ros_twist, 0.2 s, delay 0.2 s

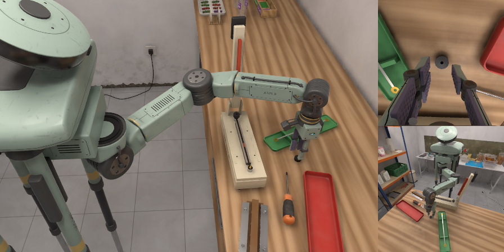R 843 107 49, 0 1 -100, 7 -100 -1, 33. Base. Camera 443 -657 889, 2 73 -68, 100 -4 -1

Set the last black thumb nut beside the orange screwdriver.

twist: {linear: {x: -0.194, y: 0.142, z: 0.102}, angular: {x: 0.26, y: -0.12, z: 1.53}}
gripper: {position: 0.033}
cmd_vel: {linear: {x: 0.000, y: 0.000}, angular: {z: 0.00}}
